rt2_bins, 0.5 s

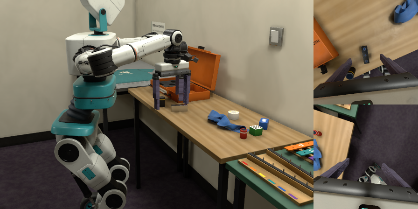R 400 -360 189, 0 0 -100, -87 -50 0, 128. L 472 99 91, 0 0 -100, 5 -100 0, 111. Base. Camera 314 -1599 576, 2 95 -30, 100 -2 -1

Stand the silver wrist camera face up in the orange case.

0 128 128 128 128 128 128 0 128 128 90 127 127 128 144 128 128 128
